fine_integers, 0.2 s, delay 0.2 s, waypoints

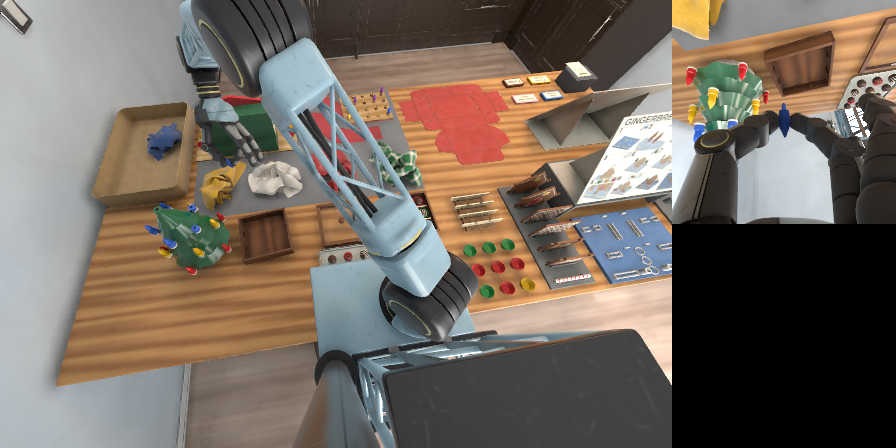R 568 453 1042, -59 1 -81, -19 -98 12, 9, tips 0 -17 175, 30 94 177, 0 16 178, -30 94 176. Base. Camera 1 194 1656, 43 -7 -90, -16 -99 0
56848,45260,104250,29147,-3317,-9551,933,0,-1697,17546,3034,9425,17665,0,1565,17763,-3034,9445,17602,0,0,0

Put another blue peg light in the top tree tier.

52672,50604,104752,29282,-6311,-9932,0,0,-889,17188,3034,9420,17670,0,168,17216,-3034,9435,17605,6,1,0
